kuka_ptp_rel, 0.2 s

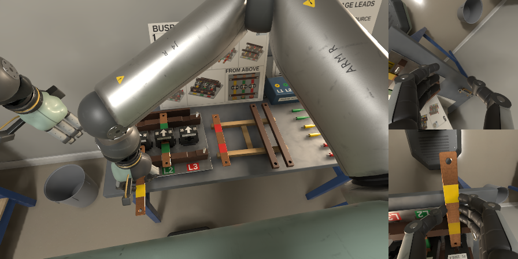R joints 108 -9 -109 111 -61 6 119, 335 116 56, 2 6 -100, 0 100 6, 20, tips 0 -20 144, 23 18 146, 0 17 147, -23 17 147. L joints 122 59 -111 133 -80 -3 22, 477 279 174, 33 4 -94, 72 63 28, 54, tips 0 37 145, 23 -35 147, 0 -35 147, -23 -35 147. Torso joints 729. Base. Head -9 56. Camera 125 -9 593, 55 -9 -83, -16 -99 0

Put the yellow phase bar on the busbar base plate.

R: PTP_REL {A1 -0.27, A2 0.42, A3 -0.65, A4 -1.53, A5 0.25, A6 0.38, A7 -1.90}
R: GRIP(4.7)
L: PTP_REL {A1 0.00, A2 -0.05, A3 0.01, A4 0.00, A5 -0.01, A6 0.01, A7 0.05}
L: GRIP(54.4)
